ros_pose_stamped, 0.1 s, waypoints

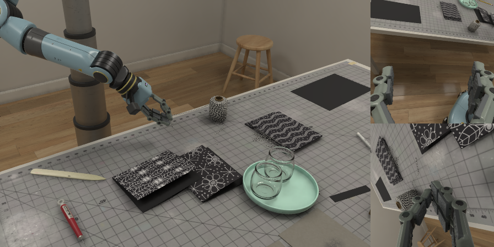R 459 -424 82, 66 21 -72, -69 -21 -70, 0. L 563 331 263, 42 -73 -53, -77 -60 22, 104. Camera 665 -1280 635, -15 83 -54, 98 19 2
right_pose: {position: {x: 0.4590, y: -0.4236, z: 0.0824}, orientation: {x: -0.746, y: 0.549, z: -0.220, w: 0.305}}
right_gripper: {position: 0.0000}
left_pose: {position: {x: 0.5635, y: 0.3310, z: 0.2633}, orientation: {x: 0.810, y: -0.333, z: 0.382, w: 0.295}}
left_gripper: {position: 0.1040}

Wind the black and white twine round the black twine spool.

right_pose: {position: {x: 0.5527, y: -0.4354, z: 0.0824}, orientation: {x: -0.723, y: 0.580, z: -0.234, w: 0.293}}
right_gripper: {position: 0.0003}
left_pose: {position: {x: 0.5632, y: 0.3310, z: 0.2638}, orientation: {x: 0.810, y: -0.334, z: 0.382, w: 0.295}}
